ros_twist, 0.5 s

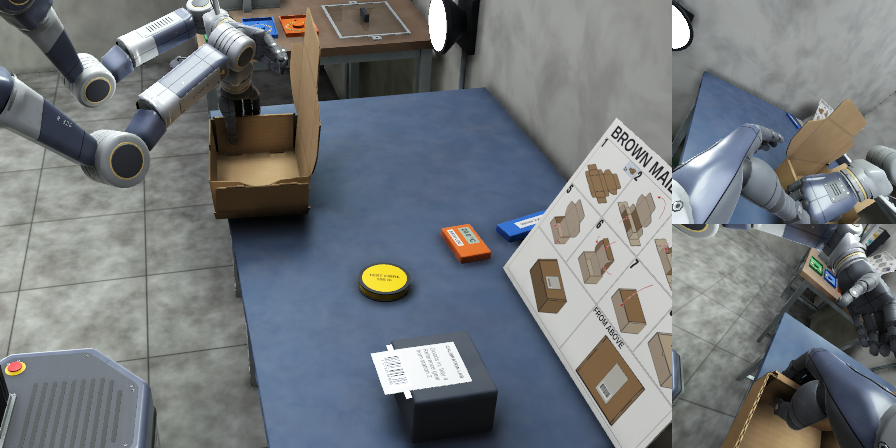R 487 150 860, -1 -15 -99, 7 99 -15, 13, tips 15 33 123, 21 60 125, 4 61 124, -13 64 120, -27 69 109. L 538 269 973, -5 -98 -21, -100 5 1, 96, tips 15 12 123, 21 -105 124, 4 -107 125, -12 -107 122, -28 -103 103. Base. Camera 506 -1357 1638, 11 83 -55, 99 -12 0

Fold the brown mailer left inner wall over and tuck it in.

right_twist: {linear: {x: 0.000, y: 0.000, z: 0.000}, angular: {x: 0.00, y: 0.00, z: 0.00}}
right_gripper: {position: 0.000}
right_thumb: {thumb_x: 0.000, thumb_y: 0.004, thumb_z: 0.000}
right_index: {index_x: 0.000, index_y: 0.000, index_z: 0.000}
right_middle: {middle_x: -0.001, middle_y: -0.002, middle_z: -0.001}
right_ring: {ring_x: 0.000, ring_y: 0.000, ring_z: 0.000}
right_little: {little_x: 0.000, little_y: 0.000, little_z: 0.000}
left_twist: {linear: {x: 0.000, y: 0.000, z: 0.000}, angular: {x: 0.00, y: 0.00, z: 0.00}}
left_gripper: {position: 0.096}
left_thumb: {thumb_x: 0.000, thumb_y: 0.000, thumb_z: 0.000}
left_index: {index_x: 0.000, index_y: 0.000, index_z: 0.000}
left_middle: {middle_x: 0.000, middle_y: 0.000, middle_z: 0.000}
left_ring: {ring_x: 0.000, ring_y: 0.000, ring_z: 0.000}
left_little: {little_x: 0.000, little_y: 0.000, little_z: 0.000}
cmd_vel: {linear: {x: 0.000, y: 0.000}, angular: {z: 0.000}}
